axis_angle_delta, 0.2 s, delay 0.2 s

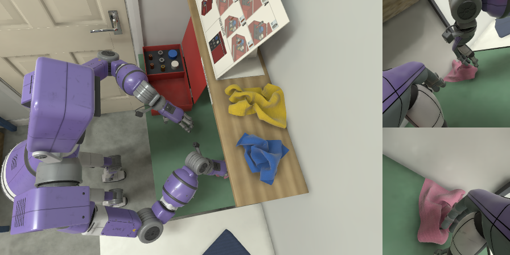R 609 -82 68, 1 0 -100, 99 -14 1, 37, tips 15 21 124, 21 72 125, 4 74 125, -12 74 122. L 459 116 152, 22 -13 -97, -83 49 -26, 96, tips 15 12 123, 21 -106 124, 4 -106 125, -13 -107 122. Base. Camera 364 -247 1113, 15 34 -93, 98 -15 11

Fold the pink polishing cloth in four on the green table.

right position: 0.8 0.8 -1.1; rotation: 0.39 0.53 -0.75 1.1; gripper: 3.7; thumb: 0.0 -0.1 0.0; index: 0.0 0.0 0.0; middle: 0.0 -0.1 0.0; ring: 0.0 0.0 0.0
left position: 0.0 0.0 0.0; rotation: -0.87 0.42 -0.26 0.1; thumb: 0.0 0.0 0.0; index: 0.0 0.0 0.0; middle: 0.0 0.0 0.0
base: 0.0 0.0 0.0
